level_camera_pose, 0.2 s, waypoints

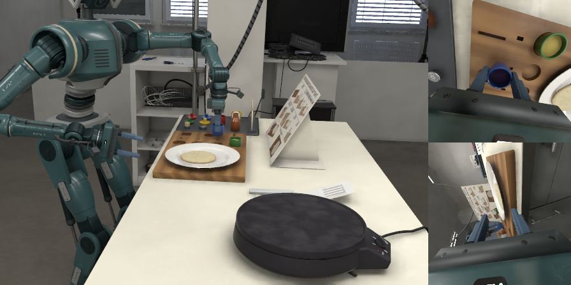R -247 511 1529, 96 24 13, -23 97 -3, 50. L 29 515 1816, 0 100 1, -7 1 -100, 47. Base. Camera 1432, 1 30 95, 100 -3 0
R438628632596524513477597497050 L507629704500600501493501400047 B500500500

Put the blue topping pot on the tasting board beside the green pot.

R438628632596523513477597497050 L507629692500600500493500400038
